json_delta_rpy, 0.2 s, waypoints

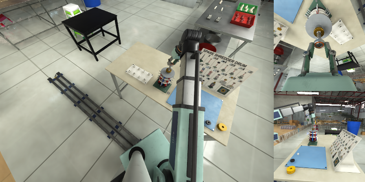R 482 527 294, 10 24 -97, -91 41 1, 34. Base. Camera -10 226 783, 26 42 -87, 85 -53 0

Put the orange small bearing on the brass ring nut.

{"arm": {"position": {"x": 0.9, "y": -0.5, "z": -17.0}, "rotation": {"roll": -0.2, "pitch": 0.1, "yaw": 0.0}, "grip": 0.00}}
